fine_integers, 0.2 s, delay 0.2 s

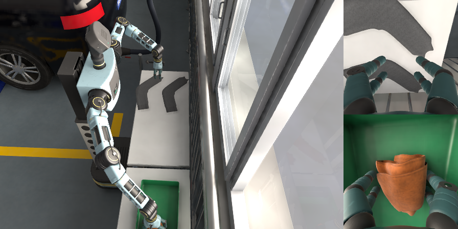R 390 -692 31, 12 -17 -98, -99 1 -12, 93, tips 19 -56 132, 19 54 132, -19 55 132, -19 -54 132. L 332 394 125, 0 0 -100, 5 100 0, 58, tips 19 37 131, 19 -37 131, -19 -37 131, -19 37 131. Base. Camera 466 -1037 1462, -1 62 -79, 100 4 2
38974,-69182,3103,21668,-22043,3166,9306,1899,-5559,13156,1857,5367,13215,-1857,5486,13155,-1857,-5383,13176,33219,39432,12545,759,31405,30,5831,1850,3736,13130,1857,-3715,13127,-1857,-3695,13109,-1857,3696,13133,0,0,0

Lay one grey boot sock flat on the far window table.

38965,-69273,9935,21681,-22041,3202,9803,1894,-5735,13115,1857,5686,13147,-1857,5769,13145,-1857,-5709,13102,33209,39385,12589,760,31399,21,5877,1850,3799,13052,1857,-3714,13133,-1857,-3732,13110,-1857,3732,13135,-4,-10,-2
